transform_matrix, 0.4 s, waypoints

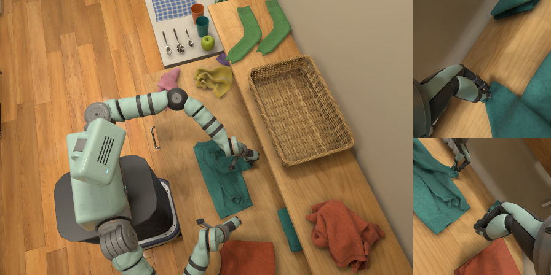R 480 -278 892, 10 2 -99, 96 25 11, 0, tips 11 37 102, 19 40 105, 3 41 105. L 648 -29 828, -1 1 -100, -97 23 1, 0, tips 13 -31 105, 19 -42 105, 3 -40 105. Base. Camera 384 -383 2130, 7 37 -93, 96 -28 -4
right matrix: -0.248 0.963 0.102 0.480 0.969 0.247 0.025 -0.278 -0.001 0.105 -0.994 0.892; gripper: 0.000; thumb: 0.011 0.037 0.102; index: 0.019 0.040 0.105; middle: 0.003 0.041 0.105
left matrix: -0.233 -0.973 -0.008 0.648 -0.973 0.233 0.008 -0.029 -0.006 0.010 -1.000 0.828; gripper: 0.000; thumb: 0.013 -0.031 0.105; index: 0.019 -0.042 0.105; middle: 0.003 -0.040 0.105
base: 0.000 0.000 0.000

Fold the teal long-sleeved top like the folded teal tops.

right matrix: -0.241 0.966 0.095 0.479 0.970 0.240 0.026 -0.278 0.002 0.098 -0.995 0.892; thumb: 0.011 0.038 0.102; index: 0.018 0.040 0.105
left matrix: -0.371 -0.929 -0.006 0.628 -0.929 0.371 0.008 -0.040 -0.005 0.009 -1.000 0.865; thumb: 0.015 -0.053 0.095; index: 0.016 -0.028 0.099; middle: 0.004 -0.033 0.102
